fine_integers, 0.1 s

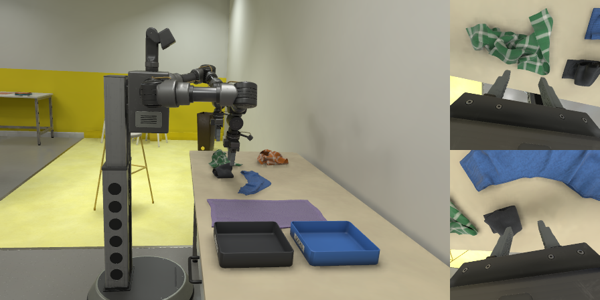R 445 -57 930, -1 18 -98, 6 -98 -18, 52. L 415 273 980, 0 0 -100, 0 -100 0, 60. Base. Camera 140 -1819 1385, 15 96 -22, 99 -14 5
44491,-5737,93004,-29575,-944,126,5217,41543,27303,97982,-31394,-26,-13,5957,0,0,0

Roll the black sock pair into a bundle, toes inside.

45219,-8725,93197,-29941,474,-87,4917,41787,24103,97264,-31420,-22,-36,5957,-18,0,2
